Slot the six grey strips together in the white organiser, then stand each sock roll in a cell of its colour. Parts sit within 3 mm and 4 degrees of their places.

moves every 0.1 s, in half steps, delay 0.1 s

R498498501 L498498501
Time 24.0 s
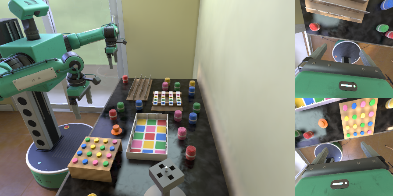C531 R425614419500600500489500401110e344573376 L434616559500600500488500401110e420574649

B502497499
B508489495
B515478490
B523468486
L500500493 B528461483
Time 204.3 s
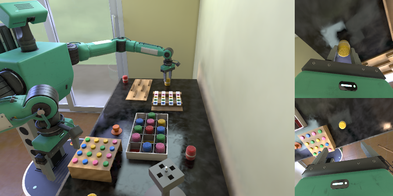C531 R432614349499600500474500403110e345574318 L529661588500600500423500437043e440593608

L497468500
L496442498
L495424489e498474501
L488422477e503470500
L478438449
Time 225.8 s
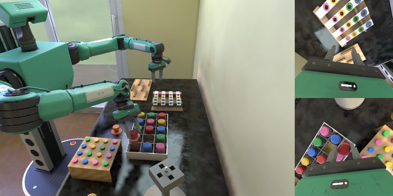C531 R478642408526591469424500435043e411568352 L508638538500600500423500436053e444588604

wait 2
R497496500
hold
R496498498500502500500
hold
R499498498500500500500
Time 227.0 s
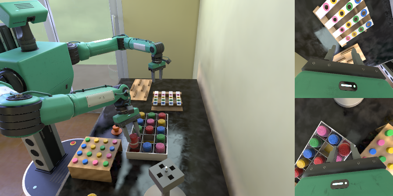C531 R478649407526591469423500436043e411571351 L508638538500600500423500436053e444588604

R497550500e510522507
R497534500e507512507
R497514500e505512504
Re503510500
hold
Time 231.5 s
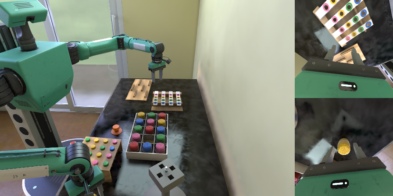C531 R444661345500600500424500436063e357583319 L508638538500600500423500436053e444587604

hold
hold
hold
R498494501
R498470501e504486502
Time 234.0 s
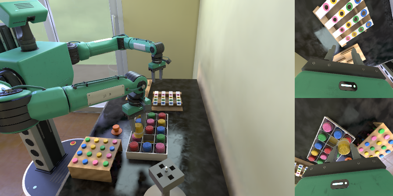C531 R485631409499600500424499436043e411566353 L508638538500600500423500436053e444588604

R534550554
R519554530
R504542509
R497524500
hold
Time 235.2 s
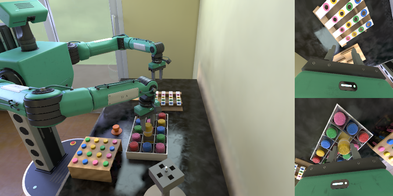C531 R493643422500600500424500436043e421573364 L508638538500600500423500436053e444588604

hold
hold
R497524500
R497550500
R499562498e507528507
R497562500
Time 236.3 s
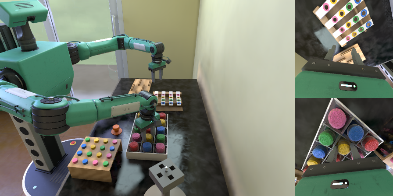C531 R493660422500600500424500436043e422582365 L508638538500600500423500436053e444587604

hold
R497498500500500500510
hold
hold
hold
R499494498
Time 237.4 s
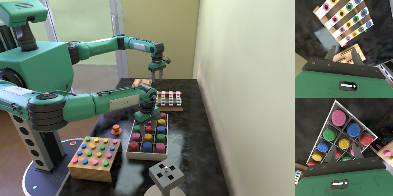C531 R493651422500600500424500436053e422578364 L508638538500600500423500436053e444587604

R493432527
R488428545
R483426559
R484424566e513460538
R484432563e512460541
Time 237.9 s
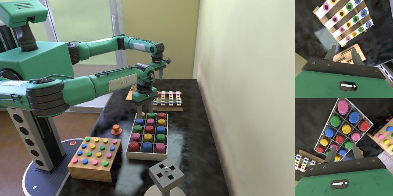C531 R491632432500600500424500435053e423568369 L508638538500600500423500436053e444588604

R486448549
R489464535
R495480516
R496492505
R497498500
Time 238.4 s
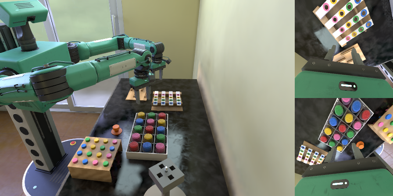C531 R488620444500600499424499436053e424560376 L508638538500600500423500436053e444588604

hold
hold
hold
hold
hold
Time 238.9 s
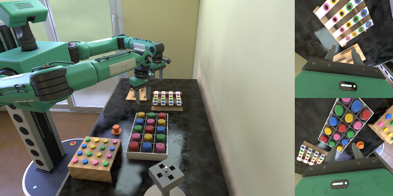C531 R488620444500600500424499436053e424560376 L508638538500600500423500436053e444588604

hold
hold
hold
hold
hold
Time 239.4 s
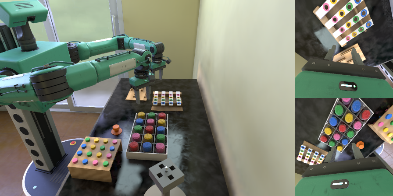C531 R488620444500600500424499436053e424560376 L508638538500600500423500436053e444588604

done
